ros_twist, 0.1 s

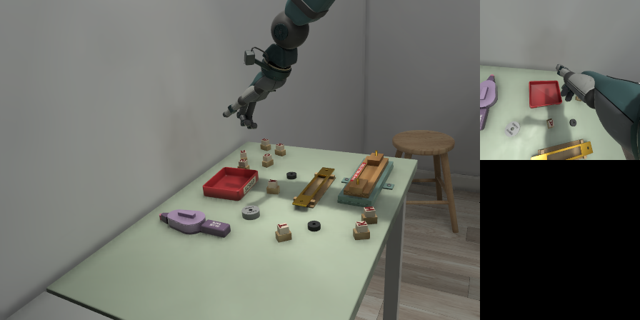R 604 -132 156, 1 35 -94, 69 -68 -25, 0, tips 64 96 79, 23 68 98, 5 71 104. Base. Camera 313 731 473, 33 -86 -39, -94 -32 -10

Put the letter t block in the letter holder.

twist: {linear: {x: 0.007, y: -0.196, z: -0.080}, angular: {x: 0.30, y: 0.09, z: -0.96}}
gripper: {position: 0.000}
thumb: {thumb_x: 0.000, thumb_y: 0.000, thumb_z: 0.000}
index: {index_x: 0.000, index_y: 0.000, index_z: 0.000}
middle: {middle_x: 0.000, middle_y: 0.000, middle_z: 0.000}
cmd_vel: {linear: {x: 0.000, y: 0.000}, angular: {z: 0.00}}
